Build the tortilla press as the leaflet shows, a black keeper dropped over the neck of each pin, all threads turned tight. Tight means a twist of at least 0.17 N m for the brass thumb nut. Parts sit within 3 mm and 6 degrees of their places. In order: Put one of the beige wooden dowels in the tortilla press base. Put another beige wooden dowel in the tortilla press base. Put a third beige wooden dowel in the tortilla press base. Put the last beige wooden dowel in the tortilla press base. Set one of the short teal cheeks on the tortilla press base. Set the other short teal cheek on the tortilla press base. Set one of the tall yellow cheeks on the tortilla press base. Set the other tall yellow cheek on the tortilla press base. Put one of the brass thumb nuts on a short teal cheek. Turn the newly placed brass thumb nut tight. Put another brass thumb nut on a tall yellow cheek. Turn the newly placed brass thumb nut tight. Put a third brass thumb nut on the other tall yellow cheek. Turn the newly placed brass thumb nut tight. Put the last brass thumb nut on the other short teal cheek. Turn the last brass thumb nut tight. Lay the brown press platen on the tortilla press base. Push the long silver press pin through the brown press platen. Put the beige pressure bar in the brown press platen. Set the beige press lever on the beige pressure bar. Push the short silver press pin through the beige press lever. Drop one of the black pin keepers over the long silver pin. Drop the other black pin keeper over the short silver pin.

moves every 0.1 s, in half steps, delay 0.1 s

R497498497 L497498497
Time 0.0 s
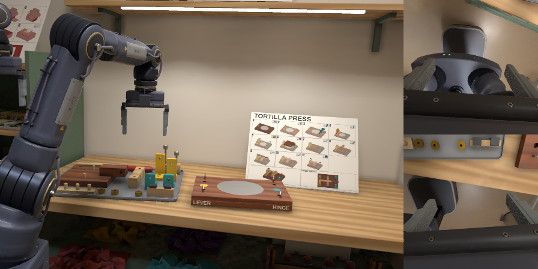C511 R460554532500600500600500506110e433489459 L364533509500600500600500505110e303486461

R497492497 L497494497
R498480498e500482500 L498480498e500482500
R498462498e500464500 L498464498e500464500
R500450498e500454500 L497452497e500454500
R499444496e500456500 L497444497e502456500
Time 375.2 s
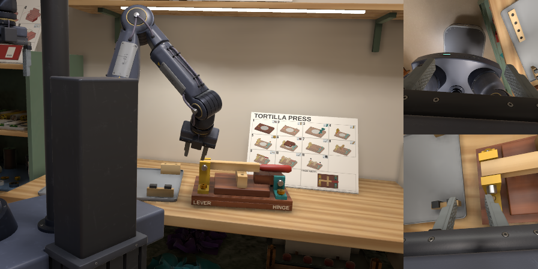C511 R498574546487579560597522493043e455473533 L369513508500600500563500578110e364466430

R448540487471496527500e507500496
R450538484470496523500e508496490
R451536482467494519500e509496486
R457532479466494515500e507496486
R461530480468492511500e507496484
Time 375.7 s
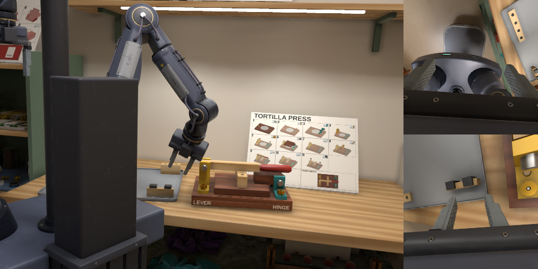C511 R485584543467587538591540487043e457472531 L369513508500600500563500578110e364465430

R467526480469492507500e507496484
R474522483469492500500e504494483
R481520488472490496500e503494483
R488518492478490490500e503496483
R495514497481490486500e501494484
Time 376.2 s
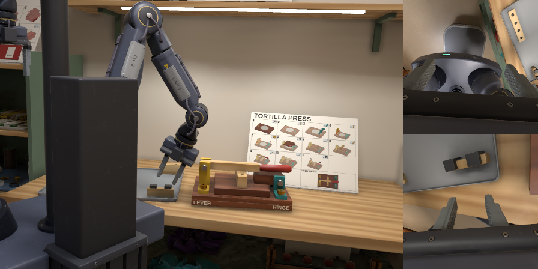C511 R477592538462592509590539483043e458471527 L369513508500600500563500578110e364466430

R499510504484490483500e501494484
R502508510488490482500
R506506517494492481500
R505502523498492480500
R505500525500492480500
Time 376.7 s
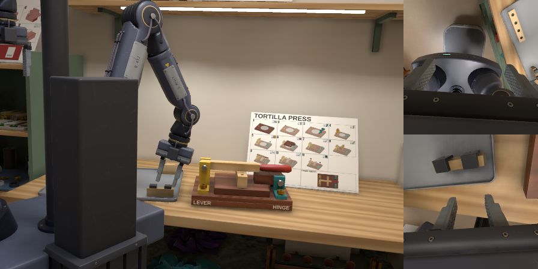C511 R477595541476597494596523487043e458470523 L369513508500600500563500578110e364466430

R504498528504492481500
R504496530506494482500
R502494528505494487500
R502494526506494489500
R501496522506496491500
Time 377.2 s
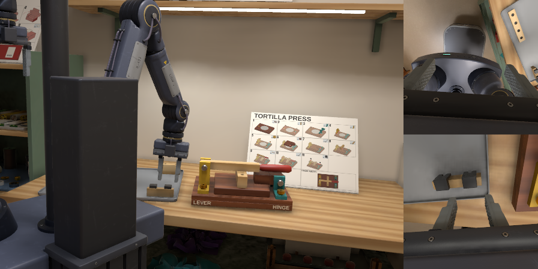C511 R478594549493600495600506493043e458469519 L369513508500600500563500578110e364466430

R498496519507498492500e494498499
R497496515505498495500e492498500
R500496508503498495500
hold
hold
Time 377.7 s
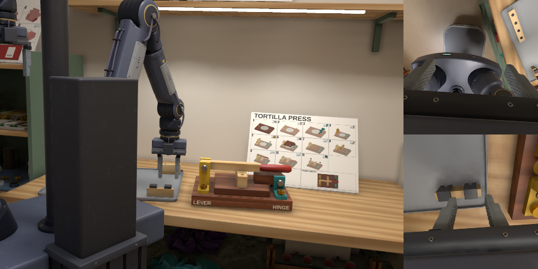C511 R478594554500600499600500496043e456468519 L369513508500600500563500578110e364466430

R500498498
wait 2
R500512498
R501532496502500500500
R501542496
R502538498
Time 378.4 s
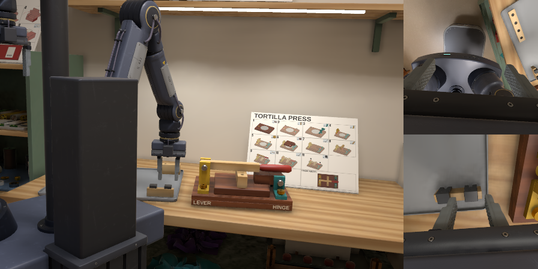C511 R478597554500600500600500497043e458469522 L369513508500600500563500578110e364466430

R500524498
hold
R499500496
R499498496500500500460
R500498498500500500460
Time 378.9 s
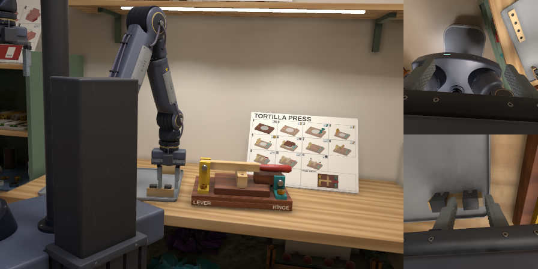C511 R478603554500600500600500497043e461472527 L369513508500600500563500578110e364466430

R500498498500500500460
hold
R500498498500500500460
hold
hold
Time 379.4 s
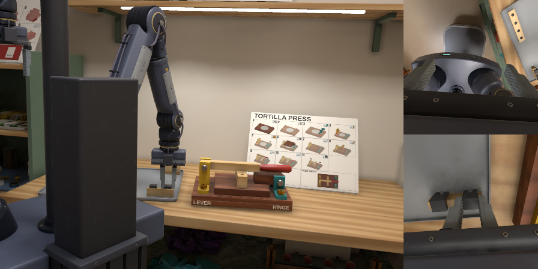C511 R478603553500600500600500497023e461472527 L369513508500600500563500578110e364466430

R500482498
R500458498
R510440498
R525432501
R542424505
